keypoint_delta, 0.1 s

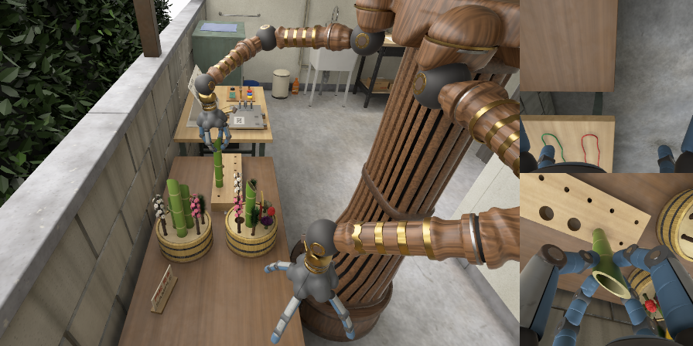R -162 708 1100, 13 99 -4, -30 0 -95, 33, tips 0 -26 178, 26 0 178, 0 26 179, -27 0 178. L 165 777 410, 0 100 1, 65 0 76, 195, tips 0 136 159, 138 0 162, 0 -138 162, -138 0 162. Base. Camera 1004, 3 62 79, 100 -5 0

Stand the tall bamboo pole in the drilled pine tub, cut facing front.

R500490500495499485504499515t500512494i485500492m500482491r517500492 L500500500t500500500i500500500m500500500r500500500 B500500500
